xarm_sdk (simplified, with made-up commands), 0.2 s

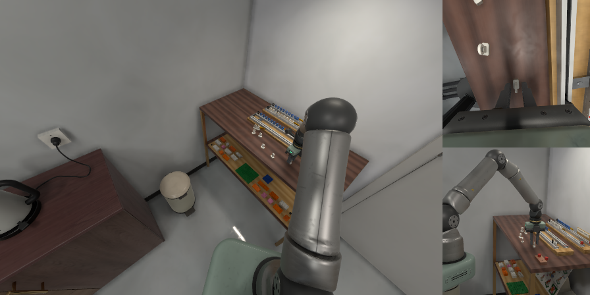R 608 -59 848, 0 0 -100, 75 -67 0, 22. Base. Camera 8 171 1544, 63 18 -75, 27 -96 0
arm.set_servo_cartesian([608.0, -59.3, 848.1, 179.8, -0.1, 48.2])
arm.set_gripper_position(171)
base.move(0.0, 0.0, 0.0)

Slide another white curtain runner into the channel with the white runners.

arm.set_servo_cartesian([608.2, -59.5, 846.5, 179.8, -0.1, 48.2])
base.move(-0.1, 0.0, 0.0)
